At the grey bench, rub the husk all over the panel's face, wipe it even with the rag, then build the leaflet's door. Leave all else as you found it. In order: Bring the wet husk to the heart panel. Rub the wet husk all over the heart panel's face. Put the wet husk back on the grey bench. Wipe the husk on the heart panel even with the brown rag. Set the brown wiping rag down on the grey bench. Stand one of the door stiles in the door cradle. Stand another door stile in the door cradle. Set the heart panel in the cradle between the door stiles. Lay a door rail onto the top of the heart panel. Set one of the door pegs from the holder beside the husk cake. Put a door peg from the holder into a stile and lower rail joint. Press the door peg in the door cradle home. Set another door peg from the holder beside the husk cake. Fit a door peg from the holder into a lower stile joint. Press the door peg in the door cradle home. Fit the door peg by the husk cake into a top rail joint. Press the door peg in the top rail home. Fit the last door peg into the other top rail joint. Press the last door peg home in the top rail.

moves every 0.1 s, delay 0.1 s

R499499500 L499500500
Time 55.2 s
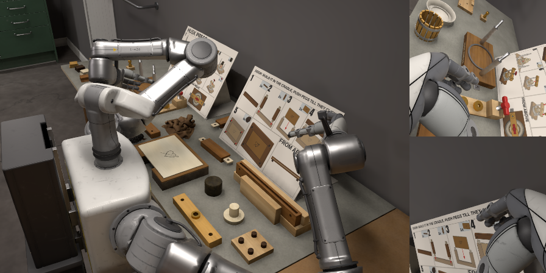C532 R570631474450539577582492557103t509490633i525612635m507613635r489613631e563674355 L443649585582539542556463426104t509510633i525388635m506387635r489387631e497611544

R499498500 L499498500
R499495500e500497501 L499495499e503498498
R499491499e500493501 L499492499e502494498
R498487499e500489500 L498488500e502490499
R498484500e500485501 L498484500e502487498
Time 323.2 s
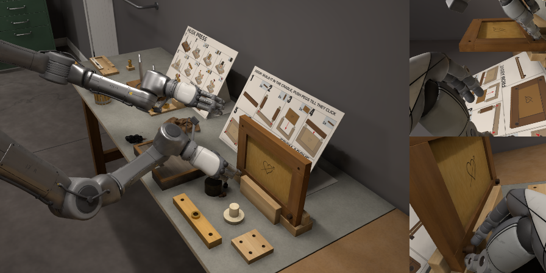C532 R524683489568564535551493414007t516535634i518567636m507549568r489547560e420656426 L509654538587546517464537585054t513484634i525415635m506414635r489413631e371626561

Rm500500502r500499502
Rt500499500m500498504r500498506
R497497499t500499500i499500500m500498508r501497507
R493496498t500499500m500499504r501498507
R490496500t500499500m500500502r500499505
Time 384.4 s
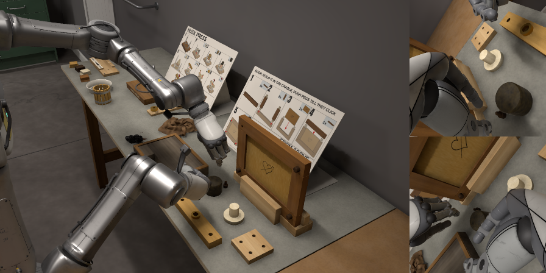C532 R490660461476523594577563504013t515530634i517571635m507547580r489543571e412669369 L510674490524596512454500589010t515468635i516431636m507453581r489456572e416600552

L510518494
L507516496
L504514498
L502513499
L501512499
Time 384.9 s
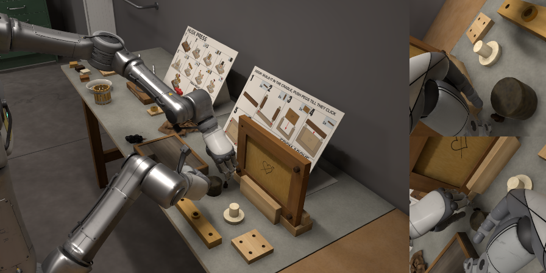C532 R490660461476523594577563504013t515530634i517571635m507547580r489543571e412669369 L516685487524596513454500589010t515468635i516431636m507453581r489456572e420606542

L500510499
L499508500
L498506500
L498506500
L498506500
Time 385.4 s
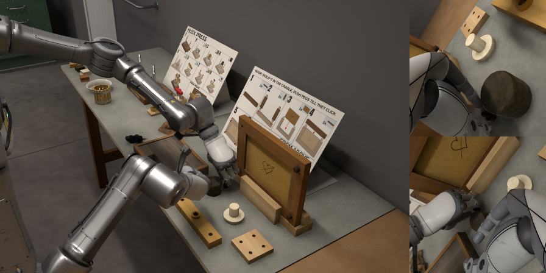C532 R490660461476523594577563504013t515530634i517571635m507547580r489543571e412669369 L516690487524596512454500589010t515468635i516431636m507453581r489456572e420609539

hold
hold
hold
hold
Lt500497500i500503500
Lt501494500i501506500
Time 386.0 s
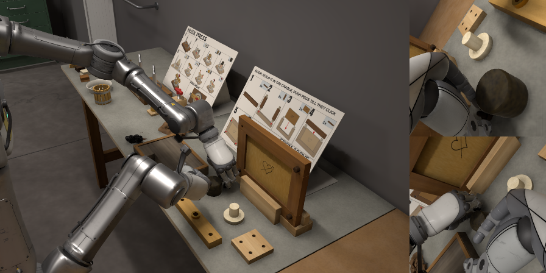C532 R490660461476523594577563504013t515530634i517571635m507547580r489543571e412669369 L516692487525596513454500589009t516468635i516432636m507453581r489456572e420610539

Lt501494500i501506500
Lt501494500i501506500
Lt501495500i501506500
Lt501495500i501506500
Lt500496498i500505498m500500499r500500499
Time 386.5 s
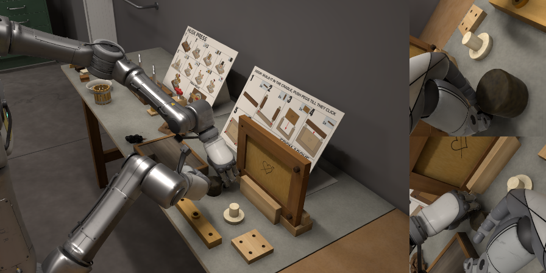C532 R490660461476523594577563504013t515530634i517571635m507547580r489543571e412669369 L516691487525596513454500589000t517461635i518439637m507453581r489456572e420610539

Lt501492497i501508496m500500497r500500497
Lt501492497i501508496m500500496
Lt501490497i502509497r500500497
Lt501493499i501506499m500500497r500500497
Lm500500497r500500497
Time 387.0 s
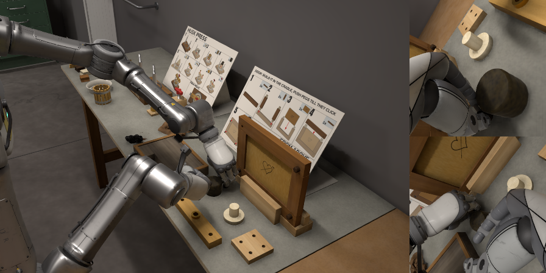C532 R490660461476523594577563504013t515530634i517571635m507547580r489543571e412669369 L516691487525596513454500589000t517460634i518440636m507453576r489456567e420610539

Lt500494498m500500497r500499497
Lm500500497
hold
hold
L498495501
L498490501
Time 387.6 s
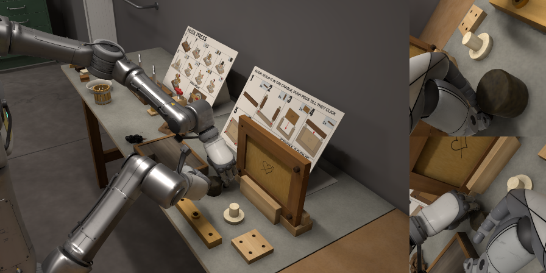C532 R490660461476523594577563504013t515530634i517571635m507547580r489543571e412669369 L516691487525596513454500589000t517460634i518441636m507453572r489455565e420610539

L497485501
L496482500e503488506
L496479500
L495477501
L494477501
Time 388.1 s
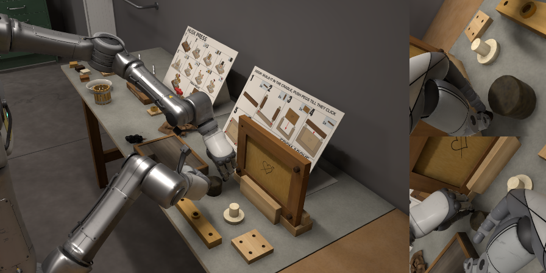C532 R490660461476523594577563504013t515530634i517571635m507547580r489543571e412669369 L516684487525596513453500588000t517460634i518441636m507453572r489455565e420605543

L495479501t501493498
L497486500t501493498
Lt501493498
Lt501493498
hold
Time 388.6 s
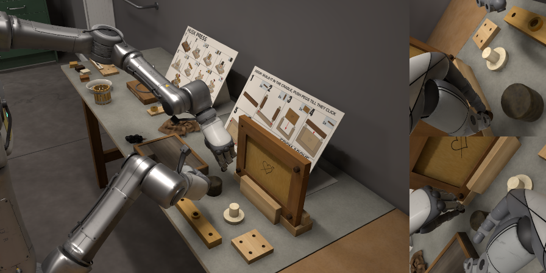C532 R490660461476523594577563504013t515530634i517571635m507547580r489543571e412669369 L514676488525596513453500589000t517460634i518440636m507453572r489455565e420601546

Rt500501500 L495498500499500501500
Rt500503500i500499500 L479492496489498504500
Rt500507499i500495499m500500498r500501499 L464485493479496506500
Rt500499500i500501500m499500500r500500501 L461481496474496508500
Ri500501501r500500501 L464481499472496509500t501492498i501508497m500500499r500500499
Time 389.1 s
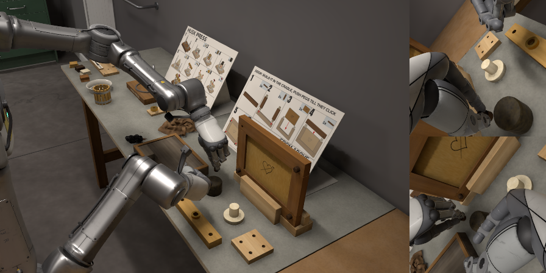C532 R490660461476523594577563504007t516534634i517568635m507547579r489544570e412669369 L505672485519598494450515585000t517460634i518440636m507453572r489455565e411603557

Rm500500501 L471482501471495509500t501491498i502509497m500499498r500499498
R500499502i499500500 L478483504471495509500t501489497i502510496m500499497r500499497
R503498514 L485483509471496509500t501488496i502511496
R507498527 L491483513471496509500t501487496i501512496m500500498r500499498
R508498532 L497484517471495510500t501488496
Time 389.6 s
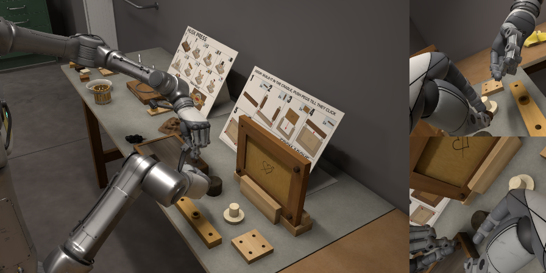C532 R491659465476523594577563504012t515530634i516570635m507547580r489543571e415670373 L492662485507584447439546564000t517459635i518441636m507452569r489454561e395618564

R507496531500500500500 L503484520471495510500t501488496
R506495527 L511484523471496509500t501488496
R505495523 L515485524473496508500t501488496i502512495
R504494519 L510491515482497505500t501488496
R502494516 Lt501488496
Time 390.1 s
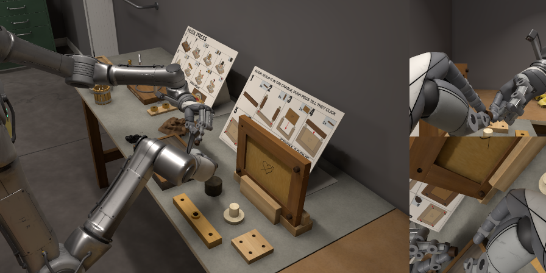C532 R495658480476523594577563504012t515530634i516570635m507547580r489543571e422670385 L497653495502549413426559532000t517459635i517441636m507452568r489453561e393631556

R500495510 Lt501490497i502510497m500499499
Lt500494498i501507498
L499499500t500495498i501506498m500500502r500501501
Lt500495498m500501503r500501502
Lt500494498m500501503r500501503
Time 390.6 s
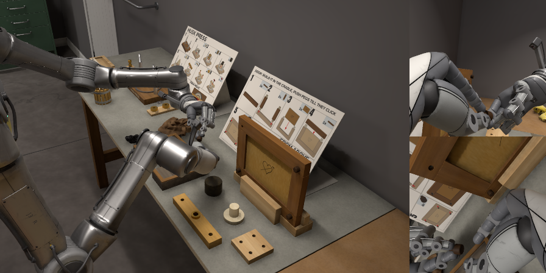C532 R496656484476523594577563504012t515530634i516570635m507547580r489543571e423670387 L497653495502547412426560530000t517460635i518441636m507451568r489454561e393631556

Lm500501502
L499499499
R500499499 L500499499e505496499
L500499499
hold
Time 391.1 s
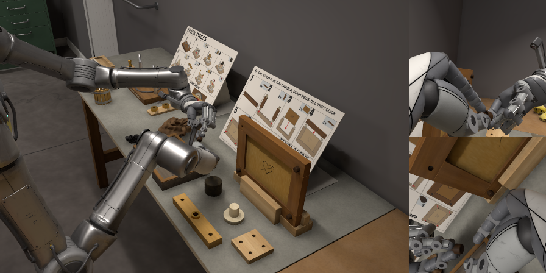C532 R496656484476523594577563504012t515530634i516570635m507547580r489543571e423670387 L497653495502547412426560530000t517460634i518441636m507453572r489455564e394630556

hold
R499498503
R500497506
R501497508501500500500
R501497508
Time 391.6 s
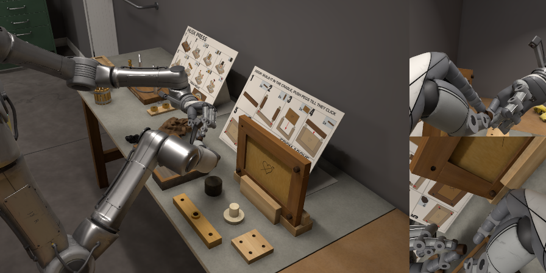C532 R497656486476522595577563505012t515530634i516570635m507547580r489543571e424670389 L497653495502547412426560530000t517460634i518441636m507453572r489455564e394630556

R501497508501499499500e508498502
R501497507e510497498
Re507498499
hold
hold
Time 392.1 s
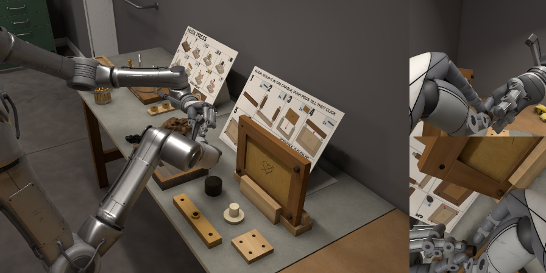C532 R497655489475522595578563506012t515530634i516570635m507547580r489543571e427669389 L497653495502547412426560530000t517460634i518441636m507453572r489455564e394630556

R499499500t500501500i500499500
Rt501504500i501496500
hold
Rt500504500i500496500
Rt501503500i500496500
Rt500503500i500496500
Rt500503500i500496500
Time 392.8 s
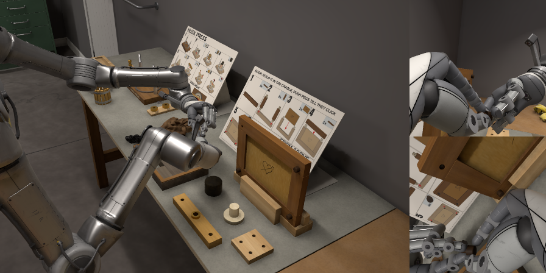C532 R497655489475522595578563506004t516535634i517565635m507547580r489543571e427669389 L497653495502547412426560530000t517460634i518441636m507453572r489455564e394630556

Rt500501500i500499500
Rt500506498i501494498m500500499r500500498
Rt501511497i502490496m500500496r500500497
Rt501512496i502488496r500500497
Rt501513496m500500497r500500497
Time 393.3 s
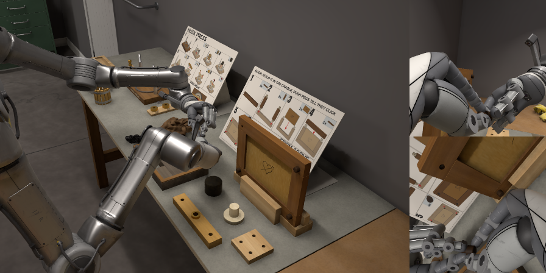C532 R497655489475522595578563506002t516536634i517563635m507547578r489543569e427669389 L497653495502547412426560530000t517460634i518441636m507453572r489455564e394630556

Rt501512496m500500497r500500497
Rt501512497i502488496m500500497r500500497
Rt501512497m500500497r500500497
Rt501512497m500500497r500501497 Lt500495499i500504499
Rt501512496m500500497r500501497 Lt500498500i500501500
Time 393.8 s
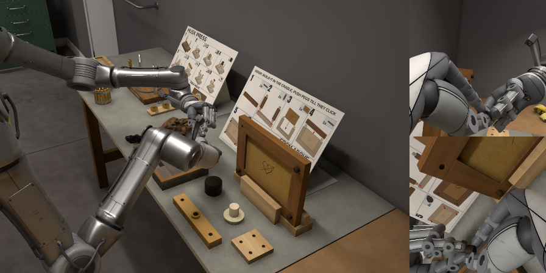C532 R497655489475522595578563506002t516537634i517563635m507548573r489543564e427669389 L497653495502547412426560530000t517460634i518441636m507453572r489455564e394630556

Rt501508497i501492497m500500497r500501497 Lt500501500i500499500
Rt500504499i500495499m500500497r500501498
Rm500501499r500501500 Lt500501500
Rt500505499r500501501 Lt500501500i500499500
Ri501495498m500500501r500500502 Lt500503500i500496500
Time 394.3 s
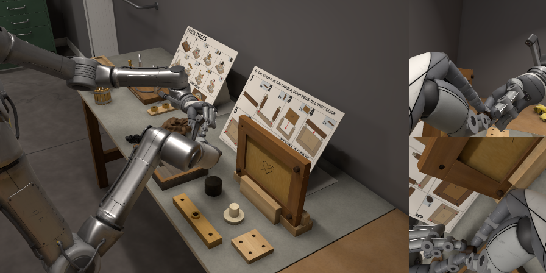C532 R497655489475522595578563506003t516536634i517563636m507548569r489545561e427669389 L497653495502547412426560530000t516462635i517439636m507453572r489455564e394630556

Lt499507499i499492499m500500502r500501502
Lt499510499i499490499m500502504r500501505
Lt499506500i499492500m500502504r500501505
Lm500501504r500501504
Lr500501503
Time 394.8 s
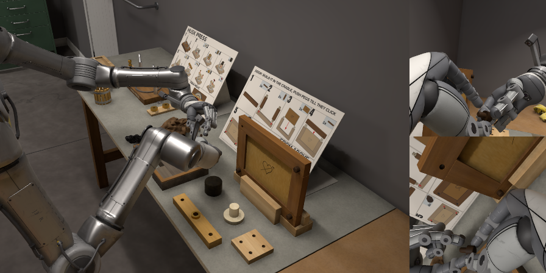C532 R497655489475522595578563506003t516536634i517563635m507548570r489545563e427669389 L497653495502547412426560530013t515471634i517429635m507454576r489456569e394630556

Lm500500502
L499497503m500499502
L500496506
L501494510
L501493513m499499501
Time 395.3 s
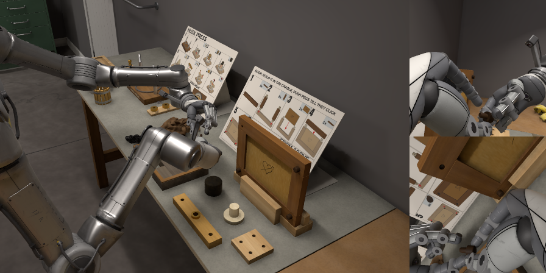C532 R497655489475522595578563506003t516536634i517563635m507548570r489545563e427669389 L498652497502547412426560530014t515471634i516428635m507454579r489457571e394630556

L502492517
L502492517
L501495511
L499498503
hold
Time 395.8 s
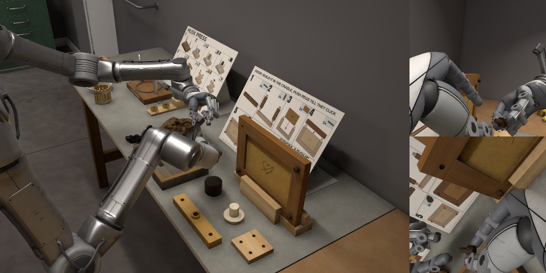C532 R497655489475522595578563506003t516536634i517563635m507548570r489545563e427669389 L499649505502547412426560530014t515471634i517428635m506453580r489457571e395627558

hold
hold
hold
R505494498495511500500e504499505 L509498513503494491500
R511488495490522500500e509497510 L519497527507488482500
R513485496488526500500t501506498m500500501e517494512 L522497532508486479500
